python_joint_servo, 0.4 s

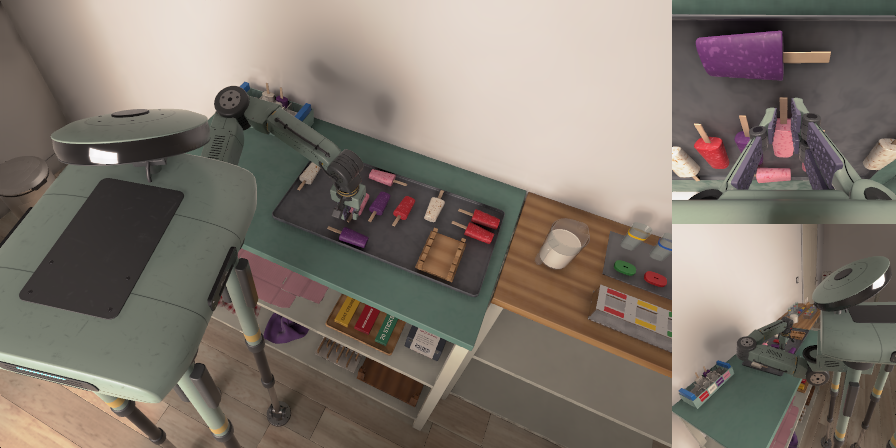R joints -8 108 81 125 -97 -89 -105, 484 -332 42, 22 -5 -97, 22 98 0, 18. Torso joints 616. Base. Camera -385 -463 1124, 60 12 -79, 22 -98 2
arm.servo_j([-0.146, 1.892, 1.422, 2.186, -1.697, -1.562, -1.838])
arm.gripper.move(0.018)
torso.move(0.616)
base.move(0.000, 0.000, 0.000)

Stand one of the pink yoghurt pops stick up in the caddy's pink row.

arm.servo_j([-0.145, 1.878, 1.445, 2.200, -1.672, -1.550, -1.848])
